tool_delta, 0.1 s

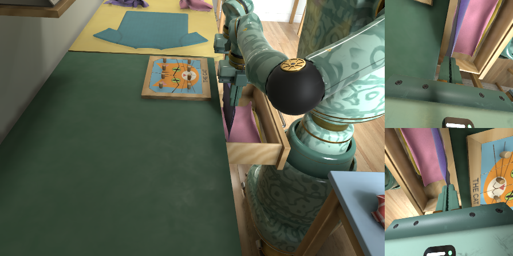R 145 480 870, -1 100 0, -100 -1 -2, 2. L 147 482 696, 0 100 -1, 100 0 3, 2. Base. Camera 1307, 3 65 76, 100 -5 0

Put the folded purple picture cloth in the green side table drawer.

R499502521500500500502 L500498521500500500502 B500500500
